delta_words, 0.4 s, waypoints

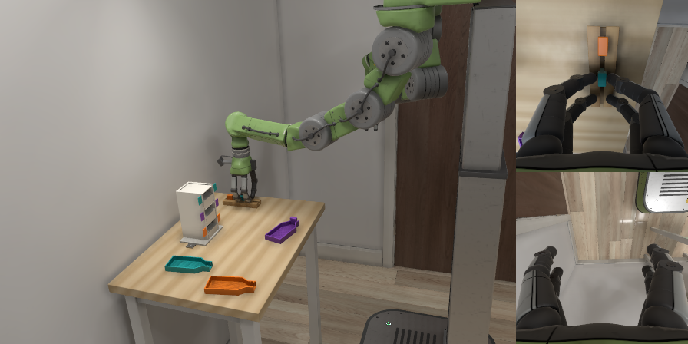R 436 576 1903, 0 100 0, -38 0 -92, 126, tips 18 -74 147, 18 74 147, -18 74 147, -18 -74 147. L -100 669 1473, 0 100 0, 38 0 92, 14, tips 18 14 147, 18 -16 146, -18 -15 147, -18 15 147. Camera 1502, -3 37 93, 100 9 0

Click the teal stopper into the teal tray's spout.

R right 0 L right 0 tipaway 0 close 6t500497499i500501500m500508500r500492500
